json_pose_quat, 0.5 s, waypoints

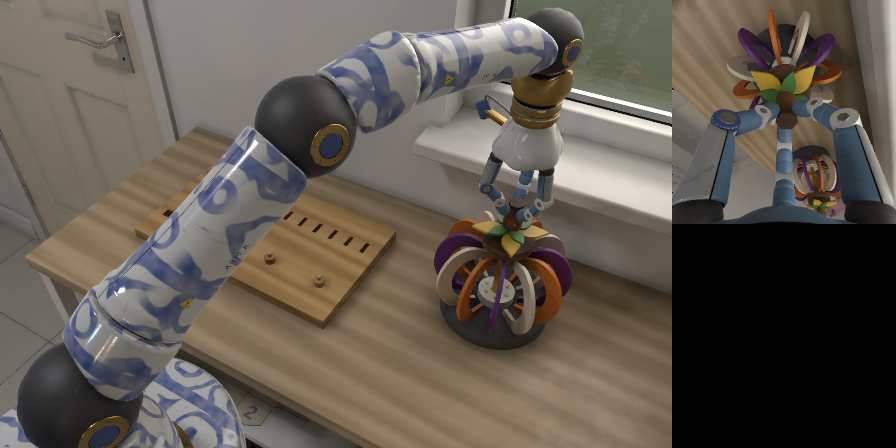R 612 -251 230, 1 -2 -100, 53 -85 2, 16, tips 0 -14 146, 17 9 146, -13 8 147. Base. Camera -85 -388 816, 62 39 -68, 52 -86 -2
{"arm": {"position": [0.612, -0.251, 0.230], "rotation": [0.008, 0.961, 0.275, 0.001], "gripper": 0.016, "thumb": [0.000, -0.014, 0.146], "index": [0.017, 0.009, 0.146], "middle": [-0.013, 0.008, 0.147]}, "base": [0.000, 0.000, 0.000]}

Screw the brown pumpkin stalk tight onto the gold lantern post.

{"arm": {"position": [0.614, -0.248, 0.230], "rotation": [0.005, 0.963, -0.269, 0.008], "gripper": 0.001, "thumb": [0.001, -0.002, 0.140], "index": [-0.001, 0.000, 0.137], "middle": [0.002, 0.000, 0.138]}}
